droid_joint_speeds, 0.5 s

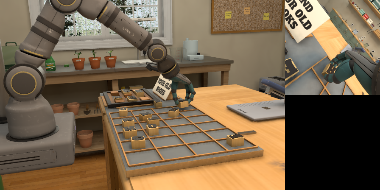R joints -4 23 0 105 20 16 -26, 561 60 50, 0 0 -100, 98 21 0, 29, tips 12 19 104, 18 61 105, 3 61 105. Torso joints 533. Base. Camera 224 -803 297, 21 95 -23, 97 -23 -4

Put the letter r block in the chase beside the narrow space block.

[0.17, -0.13, 0.18, -0.07, 0.12, 0.29, -0.39, 0.82, 0.000, 0.000, 0.000, 0.000, 0.000, 0.000, 0.000, 0.000, 0.000, 0.000, 0.000, 0.000, 0.000]
